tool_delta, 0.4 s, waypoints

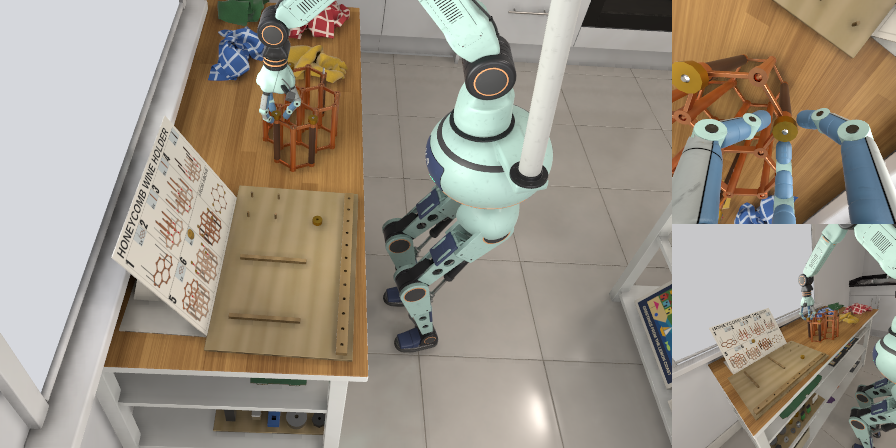R -99 1021 1281, 0 100 0, -100 0 5, 32, tips 0 -24 146, 21 12 146, -21 12 147. Base. Camera 1189, 4 75 66, 100 -6 0

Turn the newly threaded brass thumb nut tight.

R500500500501500401499i500500500m500500500 B500500500
